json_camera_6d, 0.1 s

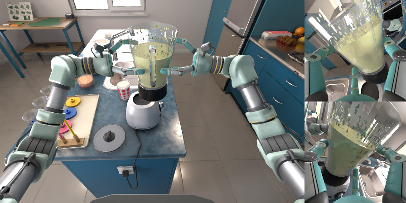R 56 -150 527, -98 -15 16, 22 -67 71, 113, tips 0 -77 145, 48 42 146, -46 29 147. L -54 -149 529, 97 -15 16, 22 67 -71, 114, tips 0 78 146, 44 -43 146, -47 -29 147. Base. Head 0 43. Camera 643, 0 -73 -69
{"right": {"position": [0.056, -0.150, 0.527], "rotation": [-0.002, -0.725, -0.689, 0.221, -0.672, 0.707], "gripper": 0.113, "thumb": [0.000, -0.077, 0.145], "index": [0.048, 0.042, 0.146], "middle": [-0.046, 0.029, 0.147]}, "left": {"position": [-0.054, -0.149, 0.529], "rotation": [0.005, -0.728, -0.686, 0.222, 0.669, -0.709], "gripper": 0.114, "thumb": [0.000, 0.078, 0.146], "index": [0.044, -0.043, 0.146], "middle": [-0.047, -0.029, 0.147]}, "base": [0.000, 0.000, 0.000], "head": [0.001, 0.750]}

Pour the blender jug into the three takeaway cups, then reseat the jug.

{"right": {"position": [0.047, -0.152, 0.520], "rotation": [-0.002, -0.725, -0.688, 0.208, -0.674, 0.709], "gripper": 0.098, "thumb": [0.000, -0.067, 0.148], "index": [0.051, 0.029, 0.148], "middle": [-0.043, 0.025, 0.147]}, "left": {"position": [-0.041, -0.153, 0.520], "rotation": [0.001, -0.726, -0.688, 0.211, 0.673, -0.709], "gripper": 0.099, "thumb": [0.000, 0.067, 0.148], "index": [0.050, -0.029, 0.148], "middle": [-0.044, -0.025, 0.147]}, "base": [-0.001, 0.011, -0.006], "head": [0.001, 0.750]}
